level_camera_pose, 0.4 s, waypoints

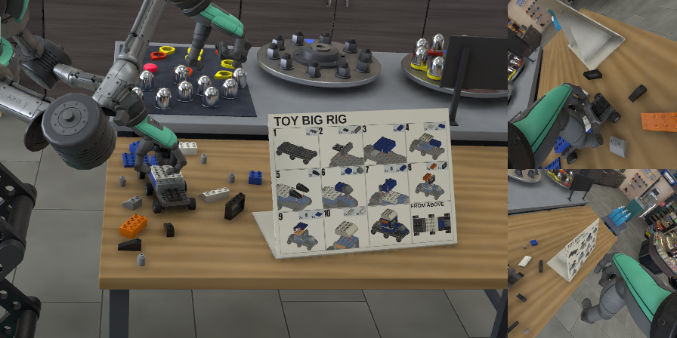R -19 552 1466, 0 100 0, 92 0 40, 36, tips 15 12 112, 15 82 114, 6 43 74, -10 40 66, -21 39 59. L -136 887 1658, -2 100 -2, -99 -2 -10, 19, tips 17 -23 107, 17 -70 108, 6 -43 75, -10 -40 66, -21 -39 59. Base. Camera 969, 4 46 89, 100 -8 0
R495638616500600500592500540036t500500500i500500500m500500500r500500500l500500500 L466722665498600498401498490019t500500500i500500500m500500500r500500500l500500500 B500500500

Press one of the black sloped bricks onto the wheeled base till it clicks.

R495638616500600500591500540037i500501500 L462723639499600498402500520007t500491500i501509500
